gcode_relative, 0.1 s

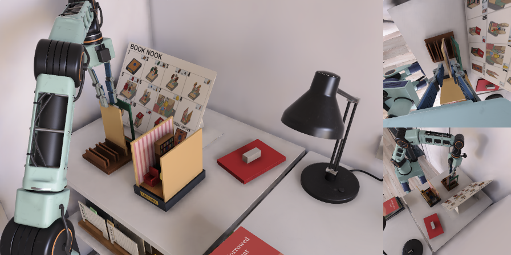R 390 405 214, 3 -16 -99, 98 20 0, 22. Base. Camera -19 -599 817, 48 67 -57, 80 -60 -3

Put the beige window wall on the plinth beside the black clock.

G91 G1 X0.0 Y0.2 Z-9.4
